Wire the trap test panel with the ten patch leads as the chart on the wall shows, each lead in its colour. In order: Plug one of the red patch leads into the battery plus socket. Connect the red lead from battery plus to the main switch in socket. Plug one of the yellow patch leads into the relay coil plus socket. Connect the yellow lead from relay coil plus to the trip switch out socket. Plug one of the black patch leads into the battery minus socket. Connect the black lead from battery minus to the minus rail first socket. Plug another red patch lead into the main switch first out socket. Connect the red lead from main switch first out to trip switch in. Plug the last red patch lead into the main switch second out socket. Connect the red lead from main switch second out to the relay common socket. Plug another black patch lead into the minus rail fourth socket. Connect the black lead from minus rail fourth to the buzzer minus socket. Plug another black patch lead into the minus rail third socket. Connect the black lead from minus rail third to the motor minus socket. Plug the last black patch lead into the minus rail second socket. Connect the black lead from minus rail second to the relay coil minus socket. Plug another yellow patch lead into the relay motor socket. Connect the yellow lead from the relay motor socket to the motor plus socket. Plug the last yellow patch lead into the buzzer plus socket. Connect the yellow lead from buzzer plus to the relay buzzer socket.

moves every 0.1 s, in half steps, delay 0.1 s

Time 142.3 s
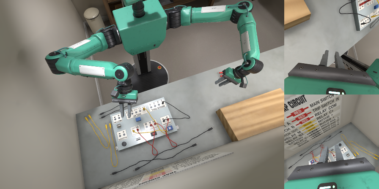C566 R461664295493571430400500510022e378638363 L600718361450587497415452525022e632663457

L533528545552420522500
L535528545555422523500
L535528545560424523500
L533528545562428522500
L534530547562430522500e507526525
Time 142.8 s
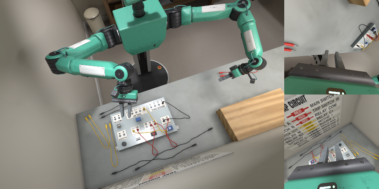C566 R461664296493571430400500510022e378638363 L610726373435576496441447440022e635668468

L542532555564432523500e507538534
L548536560563438520500
L551540563553450518500
L548540560540464513500e503524523
L541536552525480508500e501526522
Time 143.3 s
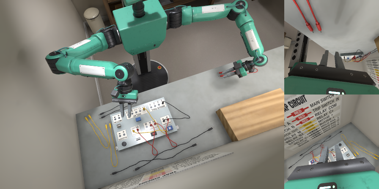C566 R462664296493571430400500510022e378638363 L622736387424565494497488401022e637676477

L529524539512492503500e501518513
L517512522e500508504
Le499500497
L497498501500500500500
hold
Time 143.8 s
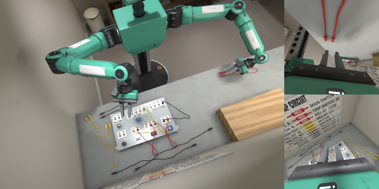C566 R461664296493571430400500510022e378638363 L629742396422563495507500400022e637680482

hold
hold
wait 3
R496500500
R493500501
hold
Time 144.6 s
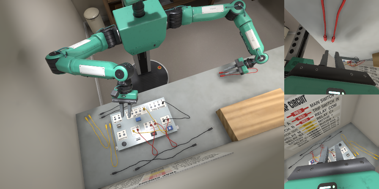C566 R461664295493571430400500510022e378638363 L629742396422562495507500400022e637680481

hold
hold
L497518503501498498500
R497498501 L498538504500496496500
L498544504500496496500
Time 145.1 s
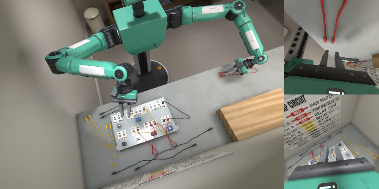C566 R461665295493571430400500510022e377638363 L629745396423563494508500400022e637680481

L497538503
L495530502
L497522501
L497514501
L499510502
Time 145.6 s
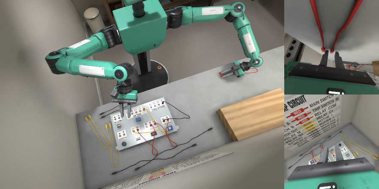C566 R461664295493571430400500510022e377638363 L629754396424564493509500400022e637682480

hold
hold
L499500502501498498478
hold
hold
